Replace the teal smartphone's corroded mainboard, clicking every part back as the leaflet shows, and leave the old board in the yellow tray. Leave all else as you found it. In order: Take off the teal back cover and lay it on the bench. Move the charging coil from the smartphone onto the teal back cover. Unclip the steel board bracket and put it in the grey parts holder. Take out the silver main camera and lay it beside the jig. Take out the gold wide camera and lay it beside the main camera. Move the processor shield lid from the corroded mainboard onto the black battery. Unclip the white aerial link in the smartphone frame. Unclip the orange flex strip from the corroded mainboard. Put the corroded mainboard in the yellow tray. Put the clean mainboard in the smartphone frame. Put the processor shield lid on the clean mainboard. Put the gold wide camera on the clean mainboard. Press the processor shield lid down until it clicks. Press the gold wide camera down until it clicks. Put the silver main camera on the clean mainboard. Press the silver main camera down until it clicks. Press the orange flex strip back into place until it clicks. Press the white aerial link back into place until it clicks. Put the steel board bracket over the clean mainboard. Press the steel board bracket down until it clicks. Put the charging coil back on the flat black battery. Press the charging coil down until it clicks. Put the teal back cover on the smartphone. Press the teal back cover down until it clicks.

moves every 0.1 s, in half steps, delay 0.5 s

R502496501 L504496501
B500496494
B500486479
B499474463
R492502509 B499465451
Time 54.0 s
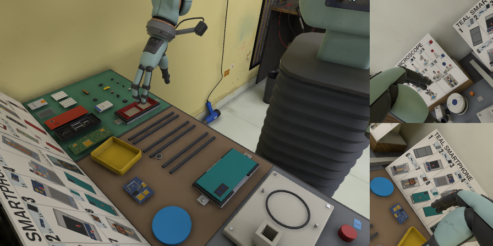C540 R482574370500600500448500415081t513490603i518589604m503590605e489511462 L556540307500600500552500586080t513510603i518411604m503410605e632532313

B499462447
B499466451
B499476465
B500488483
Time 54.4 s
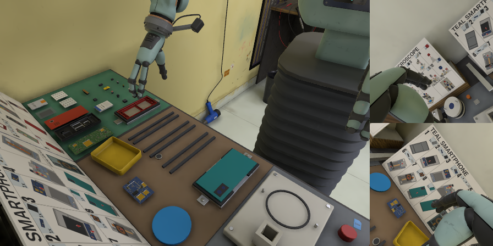C540 R479573377500600500444500417081t513490603i518589604m503590605e488511468 L550540311500600501555500583080t513510603i518411604m503410605e627532314

hold
hold
L501500498
hold
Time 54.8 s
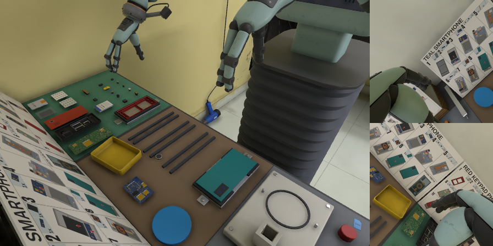C540 R457575412501600499432500427081t513490603i518589604m503590605e484511499 L517539335501600499568500574080t513510603i518411604m503410605e595532324

hold
hold
hold
hold
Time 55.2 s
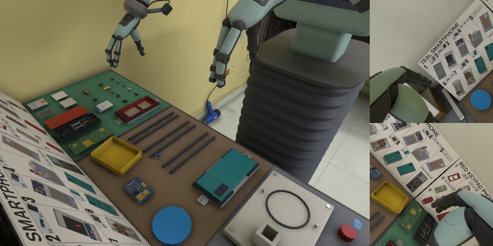C540 R460573410500600500432500427081t513490603i518589604m503590605e484511500 L519540333500600500568500573080t513510603i518411604m503410605e594532324

hold
hold
L503500503501502498500
L509508504505510494500
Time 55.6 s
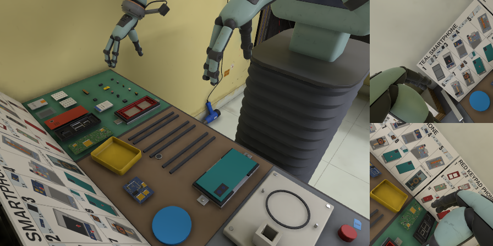C540 R458574412500600500432500427081t513490603i518589604m503590605e484511501 L517540335500600500568500573080t513510603i518411604m503410605e593532325

L520520498510520491500e520514490
L532532495515530487500e531516485
L540540495518542484500e541522484
L547540497523552487500e549526484
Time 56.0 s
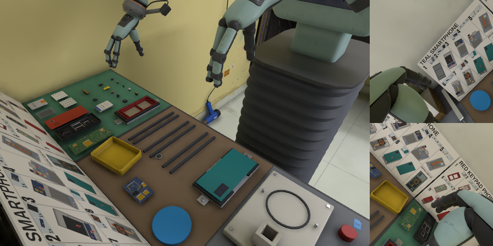C540 R459573411500600500432500427081t513490603i518589604m503590605e484511500 L518540334500600500568500573080t513510603i518411604m503410605e594532324

L554540499527558492500e559528481
L556538500527564500500e569528480
L558530500526566511500e577528484
L559520495525566522500e580526487
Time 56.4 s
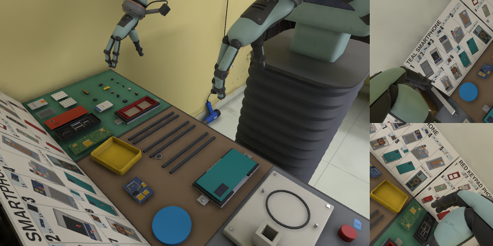C540 R459573411500600500432500427081t513490603i518589604m503590605e484511500 L524547334512599509583485555080t513510603i518411604m503410605e600536321

L556512492524562533500e583524491
L553506489518552541500e584520495
L548498486513544546500e580512498
L541492482508536548500e573508502
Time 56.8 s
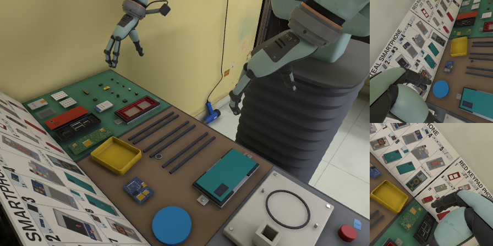C540 R459574411500600500432500427081t513490603i518589604m503590605e484511500 L534555334519596519597478514080t513510603i518411604m503410605e611540318

L534486480503526547500e563504503
L527486480500516542500e557502504
L522488481496510537500e547500503
L516488485496506528500e535498505
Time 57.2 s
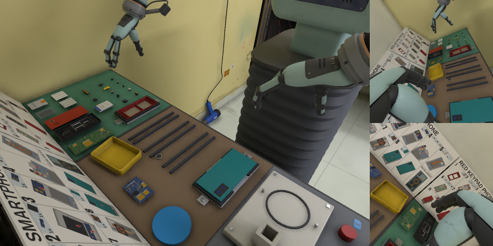C540 R459573411500600500432500427081t513490603i518589604m503590605e484511500 L546557332500596528593510466080t513510603i518411604m503410605e634546316

L512490490497504518500e521498502
L507494496498502509500e509498502
hold
hold
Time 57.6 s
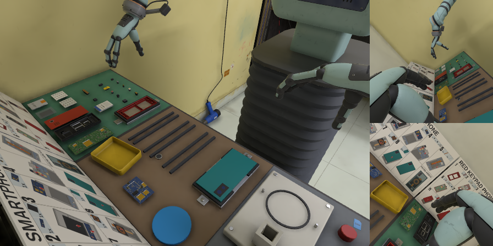C540 R459573411500600500432500427081t513490603i518589604m503590605e484511500 L551555328476593530581535454080t513510603i518411604m503410605e644547317

hold
hold
hold
L503494503
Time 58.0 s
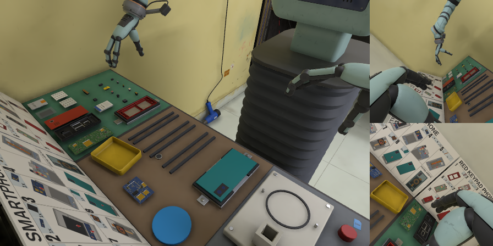C540 R459574411500600500432500427081t513490603i518589604m503590605e484511500 L552554326466590529575544451080t513510603i518411604m503410605e650546317

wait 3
R504498499
R516498483499494498500
R537496454501484496500
R563492423500474494500e479558450
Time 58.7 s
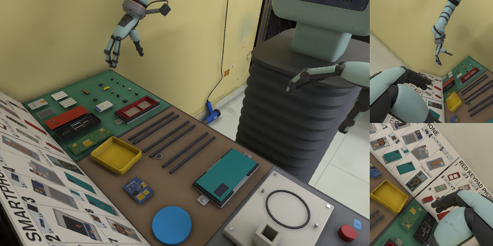C540 R459573411500600500432500427081t513490603i518589604m503590605e484511500 L552553327466590529575544451080t513510603i518411604m503410605e650546317

R590484399500462494500e478580425
R613474388501452496500e481582404
R630458388499444498500e488574387
R639448397498438501500e500570377
R634442416497440503500e511558378
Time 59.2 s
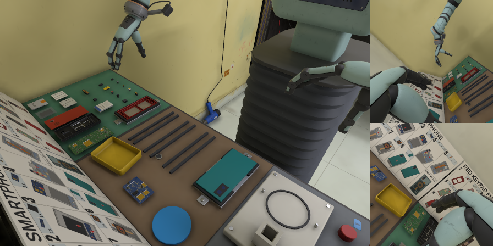C540 R462574406502600500436501423081t513490603i518589604m503590605e482514497 L552553327466590528575544451080t513510603i518411604m503410605e650546317

R617446437495446504500e517544393
R592454459495456504500e520530417
R558468477495472504500e516518446
R525484493496488501500e508508477
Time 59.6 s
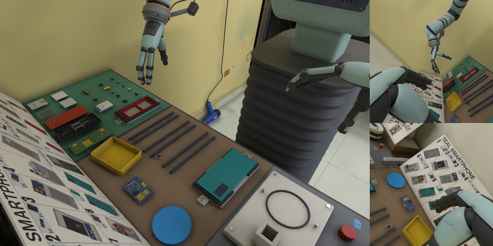C540 R490567380505600502472504404081t513490603i518589604m503590605e479534470 L552554327467590529575544451080t513510603i518411604m503410605e650546317

hold
R499498504500500500500
hold
R501498502
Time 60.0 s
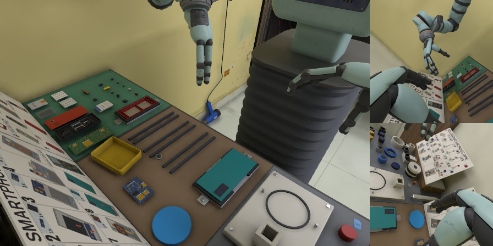C540 R511557368501600501507501400081t513490603i518589604m503590605e481540454 L553554326466590529575544451080t513510603i518411604m503410605e650546317

hold
R502496501
R501494504
hold
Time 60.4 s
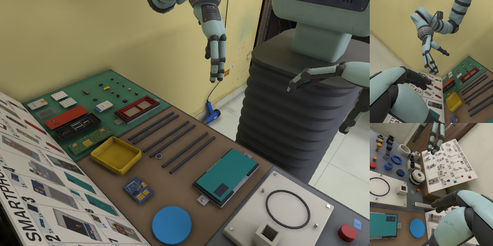C540 R514556366500600500512500401081t513490603i518589604m503590605e482541451 L552554327466590529575544451080t513510603i518411604m503410605e650546317

hold
hold
Lt508496501i500497499m500499500
Lt533475500i501490495m500490498
Lt549449488i503477486m500480495
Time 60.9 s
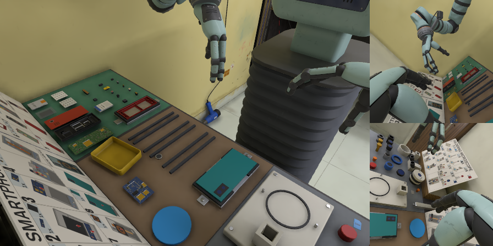C540 R514556366500600500512500401081t513490603i518589604m503590605e482541451 L552554326466590529575544451080t513510603i518411604m503410605e650546317

Lt541429471i504473480m500469486
Lt507424460m500472483
Lt487445468i502489490m500485490
Lt486473483i501495495m500493494
Lt489492498i499502502m500500501
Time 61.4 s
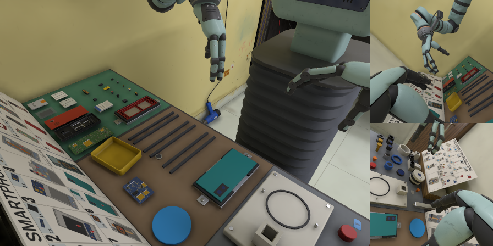C540 R514555367500600500512500401081t513490603i518589604m503590605e482541451 L552554327466590529575544451080t523505605i518408603m503408605e650546317

Lt495506506i494522516m500521512
Lt491518510i492552522m500566511
Lt483530508i494567515m501581484
Lt472537499i498556504m502564462
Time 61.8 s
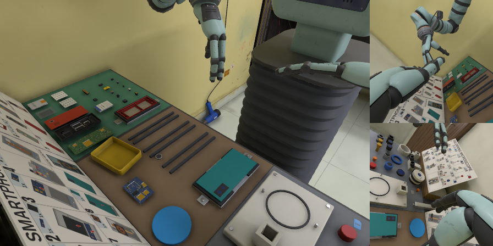C540 R514555367500600500512500401081t513490603i518589604m503590605e482541451 L552554327466590529575544451031t560424568i521384587m503376590e650546317

Lt474536497i501530498m502529462
Lt477537496i501512498
Lt479536493i500507499
Lt481535493i499507498
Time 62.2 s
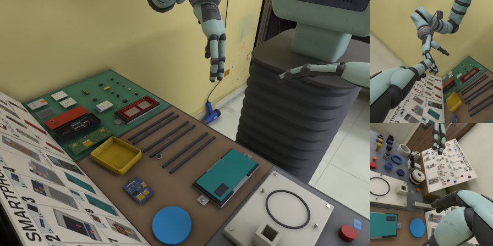C540 R514555367500600500512500401081t513490603i518589604m503590605e482541451 L552554327466590529575544451000t548426573i515415605m503417605e650546317

R501502502e496498501 L501502502t481536493m500500499
R501514502e487492504 L501512502t482536492e499512496
R501526502e481494506 L501526502t483536492i498507499e500524494
R501536502e480504504 L500538500t482538491e500534494
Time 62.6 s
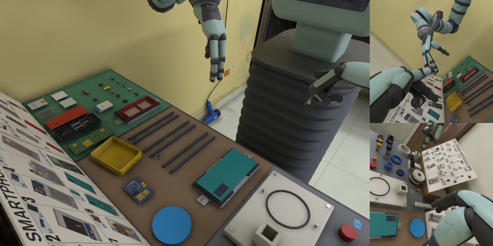C540 R514555367500600500512500401081t513490603i518589604m503590605e482541451 L552554327466590529575544451000t541426576i512447608m505463565e650546317

R500546500e482514503 L500546500t484537491i498506499e500542494
R501548502501500498500e484522501 L501548502t485537491i498507498e500544494
R501542502e485526498 L501542504500500500500t484539490i497507498e500542492
R501536502e486526496 L501536504t485539490i497506499e500540492
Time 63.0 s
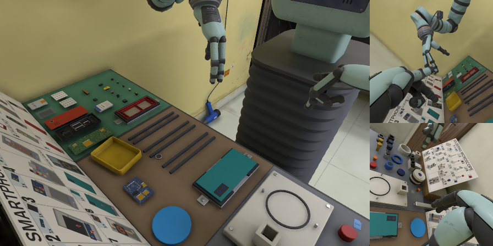C540 R514558367500600500512500401081t513490603i518589604m503590605e480540452 L552556327466590529575544451000t541426576i512448607m505463563e651549317

R501536502e486526496 L501536502t486538490i497506499e498540492
R501538504e486528496 L501538502t486537491e498540492
R501534502e486528494 L501534502t485539490e499538490
R501534502e485528492 L502534501t486538491i497507498e499538490
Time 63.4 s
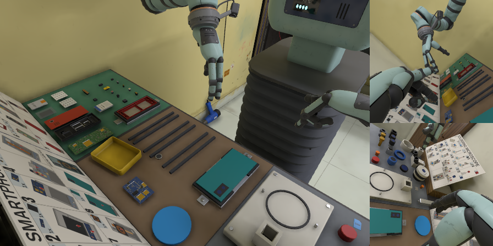C540 R514568366500600501512501401081t513490603i518589604m503590605e477543452 L552566326466590529575544451000t541426576i512446608m505463563e651556316

R501538502e486530494 L502538501t486538490e499542490
R501538502e485532492 L501538502502500499500t485539490i497507498e497542490
R502536501e485530492 L501536502t486538491e497540488
R501536502e485528492 L501536504t486538491e499540488
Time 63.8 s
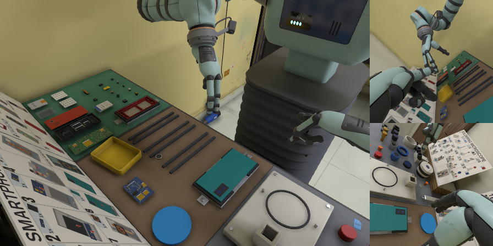C540 R514578366501600501512501401081t513490603i518589604m503590605e473550451 L552576326467590529576544451000t541426576i512444608m505463563e652567313

R501536504e485528492 L501536504t486538491e499542488
R503532503e485526490 L502532501498500501500t485539490e500538485
R503520503e484518488 L503520503t485539490e499532484
R501506504499500502500e490502493 Lt486538491e499516488
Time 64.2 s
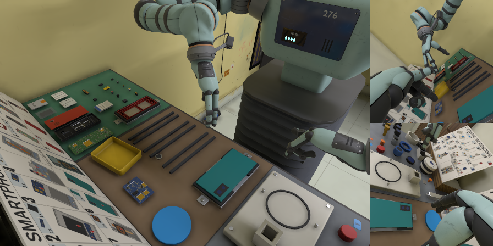C540 R514586366501600501512501401081t513490603i518589604m503590605e471555450 L552584326467590529576544451000t541426576i512446607m505463563e652574312

Re496494499 Lt486538491
Lt485540490
R503500503 Lt486538491i497506499
Lt486538491
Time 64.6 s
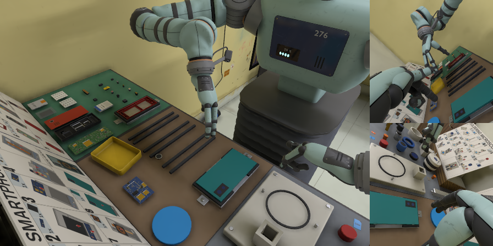C540 R514595366501600501512501401081t513490603i518589604m503590605e466562448 L552593326467590528576543451000t541426576i512446607m505463563e653584308

Lt485539490
R505506496499494498500 L499510502t486538491i497507498
R512516492499486498500 L497528505t486538490
R519528486500478500500 L495550506499502502500t485539490
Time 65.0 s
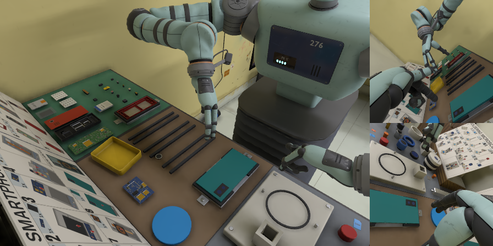C540 R514595367499600500512500401081t513490603i518589604m503590605e466561448 L553593326467590528576544451000t541426576i512446607m505463563e653584308

R524536481500470500500 L493570504t485539490i497507499
R525540478500466500500 L493574504t485539490
R525540478498466501500 L493560506t486538491
R527540478498468501500 L497536505t486538490i497507498
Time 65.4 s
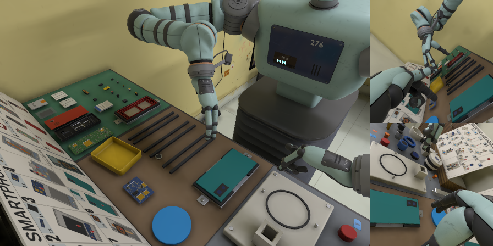C540 R515596366500600500514500401081t513490603i518589604m503590605e466561448 L552594327467590529576544451000t541426576i512445608m505463563e653585308

R527538478500468500500 L499514504t485539490
R526538480499466498500 Lt486538491
R526540480499466498500 Lt486538491i497506499
R524536481498470501500 Lt485539490i497506499
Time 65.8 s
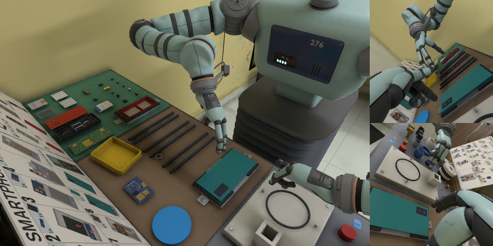C540 R520605361500600500537500407081t513490603i518589604m503590605e468571441 L551610327466589529575544450000t541426576i512445608m505463563e652595313

R520530482498474501500 Lt486538491
R515520487500482500500 Lt486538490i497507498
R507508496 Lt485539490
L501498502t485539490
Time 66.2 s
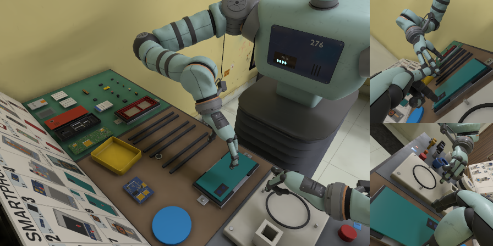C540 R525613357500600500557500418081t513490603i518589604m503590605e471576436 L550613328466590529575544450000t541426576i512446607m505463563e652596314

Lt486538490i497507499
Lt486538491
Lt486538490
Lt486538491
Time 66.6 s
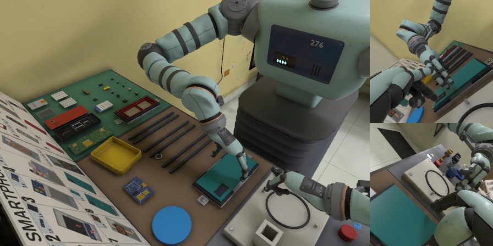C540 R529620353501600501572500431081t513490603i518589604m503590605e474581430 L550613328466590528575544450000t541426576i512445608m505463563e652596314

Lt486538490
L499498502t486538491
Lt485539490
Lt486538491i497507499
L501496502t486538491
R501500502 Lt485539490
R503510503 Lt485539490i497507498
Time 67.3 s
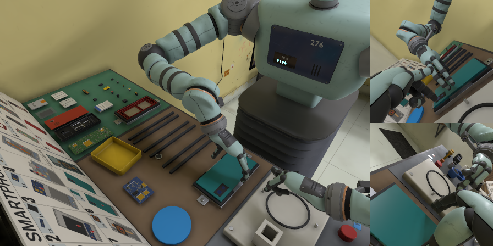C540 R529620352500600500572500431081t513490603i518589604m503590605e474582430 L550613328466590528575544450000t541426576i512445608m505463563e651596314

R504520505500498500500 Lt486538490
R504520505 Lt486538491
R501514504 Lt484539490i496506498
R501510504 Lt485538491i497506498
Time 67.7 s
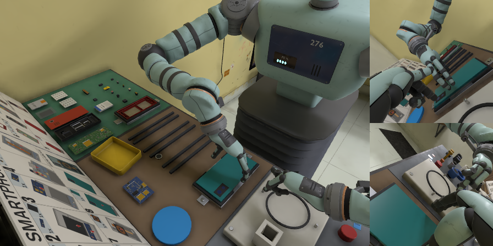C540 R529621352500600500572500431081t513490603i518589604m503590605e474582430 L550613328466590528575544450000t541426576i512444608m505463563e651596314

R501510504 Lt486538490i496506498
R501510502 Lt485539490i497506498
R501508502 Lt486537491i496506498
R501504502498500501500 Lt486537490i497506498
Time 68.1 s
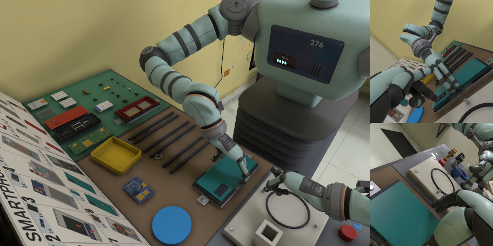C540 R530625353500600501573500431081t513490603i518589604m503590605e475584431 L550613328466590528575544450000t541426576i512445608m505463563e651596314

Lt485539490i495506498
Lt484539490i497506498
Lt485538490i495506498
Rt500503501i500498501m500497500 Lt486537491i498506498
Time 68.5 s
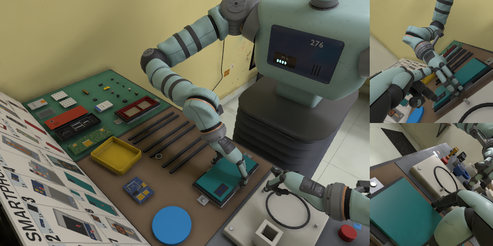C540 R530628353500600501573500431081t513490603i518589604m503590605e476586431 L550613328466590528575544450000t541426576i512445608m505463563e651596314

Rt500505501i500495501m500495500 Lt486537490i495506498
Rm500499500 Lt486537491i497506498
Rt500499500i500494500m500501500 Lt486537490i495506498
Rt500509502i500495501m500497500 Lt486537491i498506498
Rt501526503i500486503m500490501 Lt485538490i495506498
Rt502543500i499476503m500484501 Lt486537491i497506498
Rt502547497i499471501m500485500 Lt486537491i495506498
Rm500484500 Lt485538490i498506498
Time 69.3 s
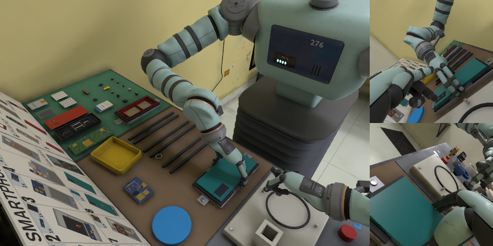C540 R530628353500600500573500431081t513492604i518586605m503587605e476586431 L550613328466590528575544450000t541426576i512445608m505463563e651596314

Lt485538490i495506498
Lt486537491i498506498
Lt486537491i495506498
Lt485538490i498506498
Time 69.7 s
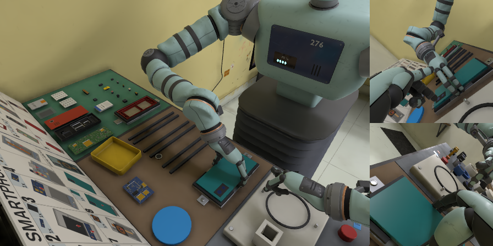C540 R530627353500600500573500431077t513495605i518584606m503586605e476586432 L550613328466590528575544450000t541426576i512445608m505463563e651596314

R501500502500498500500 Lt486537491i495506498
R500500500500488500500 Lt486537491i498506498
R500500500500478500500 Lt485538490i495506498
R502500501499474498500 Lt486537491i498506498
R503500503499472498500t497545496i500470501 Lt486537490i495506498
R503498503500478500500t493545496m503485500 Lt485538490i498506498
R503496503 Lt485538490i495506498
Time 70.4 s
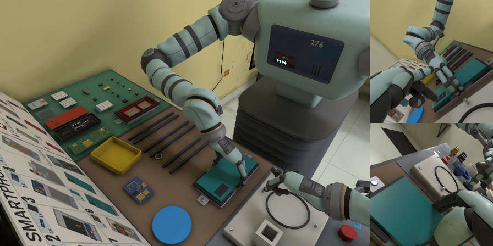C540 R529627353500600500575500434077t514495605i517584606m503585606e476586431 L550613328466590528575544450000t541426576i512445608m505463563e651596314

R503494503500492500500t488544496i503469501 Lt486537490i498506498
R503494503500490500500 Lt486537491i495506498
Rt487545496i504469501m502488500 Lt485538490i498506498
R503496503 Lt486537491i495506498
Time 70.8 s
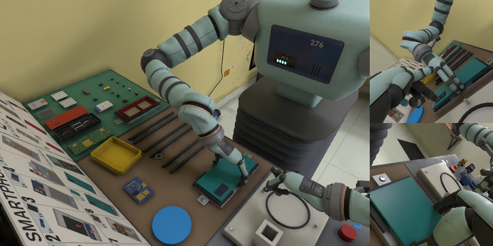C540 R529627353501600500585500447076t521496605i514584605m501584606e476585429 L550614328466590528575544450000t541426576i512445608m505463563e651596314

Rt485545495 Lt486537490i498506498
Lt485538490i495506498
R503496503500496500500t490536499i502475502m502491500 Lt486537491i498506498
R503498503499506498500t495511502i502492502m501497500 Lt486537490i495506498
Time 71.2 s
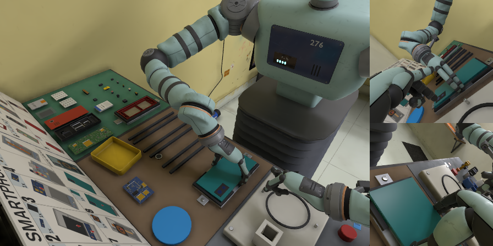C540 R529627353500600500586500449075t520496605i514584605m502582606e476585428 L550613328466590528575544450000t541426576i512445608m505463563e651596314

R503498503498516499500t501499500i500501500m500501500 Lt485538490i498506498
R502498501498522501500t501499500 Lt485538490i495506498
R501500502500522500500t502500500i500502500m500502500 Lt485538490i498506498
R501500502500516500500t501500500i500502499m500502500 Lt486537491i495506498
R501500502500510500500t502499499i500502499m500503500 Lt486537490i498506498
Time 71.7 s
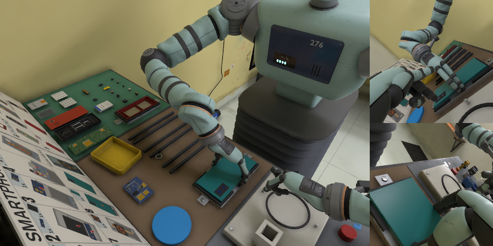C540 R529627353500600501585500447075t519495605i514584605m503582606e476584428 L550613328466590528575544450000t541426576i512445608m505463563e651596314

Ri499502499 Lt486537491i495506498
Rt502500500i499503499 Lt486537490i498506498
Ri499504499 Lt486537491i495506498
Lt485538490i497506498
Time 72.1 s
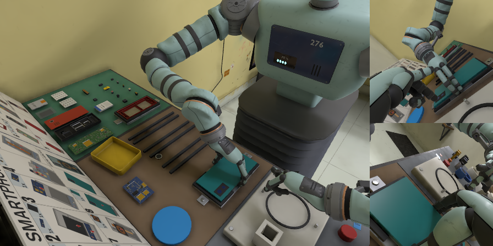C540 R530627353500600500575500434081t518492604i514587605m503585606e476585431 L550613328466590528575544450000t541426576i512445608m505463563e651596314

Rt500501500i500501499 Lt486537491i495506498
Rt493506501i504497501m501499499 Lt486537491i498506498
Rt493508501i504495501m501497499 Lt485538490i495506498
Rt494503501i503500500m501496500 Lt485538490i497506498
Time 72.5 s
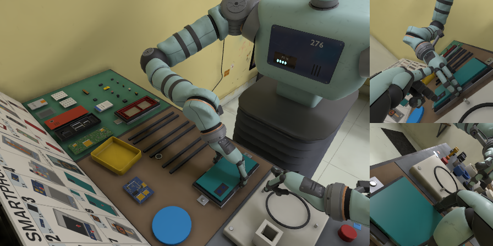C540 R530627353500600500573500432081t520490603i514587605m503587606e476585431 L550613328466590528575544450000t541426576i512445608m505463563e651596314

Rm500495500 Lt486537491i495506498
Rm500495500 Lt486537491i498506498
Rt498505501m499500500 Lt485538490i495506498
Rt498510502i501498501m500499500 Lt486537491i497506498
Rt499513502i501496501m500498500 Lt486537491i495506498
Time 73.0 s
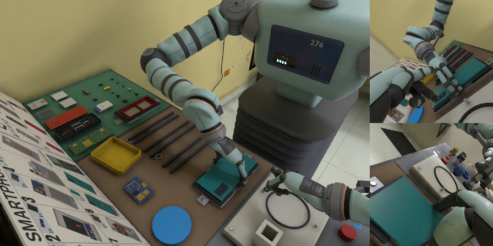C540 R530627353500600500573500432080t516492604i517585605m504585605e476585431 L550613328466590528575544450000t541426576i512445608m505463563e651596314

Rt499511502 Lt485538490i498506498
Ri500495501m500496500 Lt486537491i495506498
Lt486537490i497506498
Lt485538490i495506498
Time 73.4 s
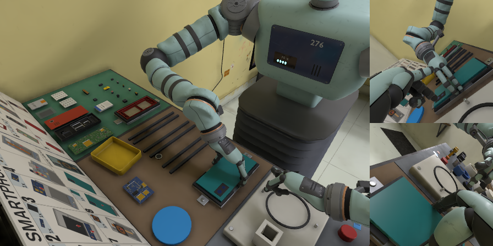C540 R530627353500600500573500431081t515491604i517586605m503584605e476585431 L550613328466590528575544450000t541426576i512445608m505463563e651596314

Lt485538490i498506498
Lt486537490i495506498
R501498502498500501500 Lt486537491i497506498
R501496502497500503500 Lt485538490i495506498
R501494502497500503500 Lt486537491i498506498
R501494502497500503500 Lt486537490i495506498
R501492504 Lt485538490i497506498
